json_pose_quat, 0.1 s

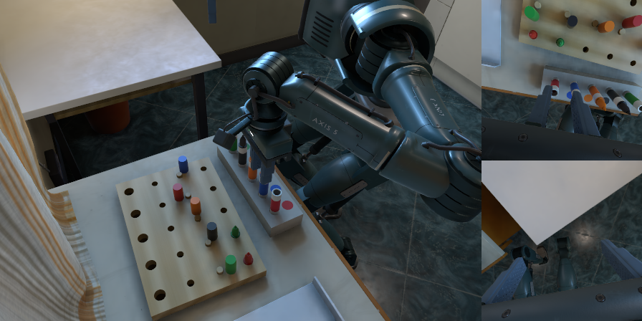R 372 -187 223, 0 0 -100, 0 -100 0, 110. L 295 374 178, 0 0 -100, 36 -93 0, 28. Base. Camera 375 849 727, -6 -67 -74, -100 7 1
{"right": {"position": [0.372, -0.187, 0.223], "rotation": [0.000, -1.000, 0.000, 0.000], "gripper": 0.110}, "left": {"position": [0.295, 0.374, 0.178], "rotation": [0.002, 0.983, 0.182, -0.001], "gripper": 0.028}, "base": [0.000, 0.000, 0.000]}

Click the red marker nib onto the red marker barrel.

{"right": {"position": [0.372, -0.187, 0.222]}, "left": {"position": [0.310, 0.420, 0.166]}}
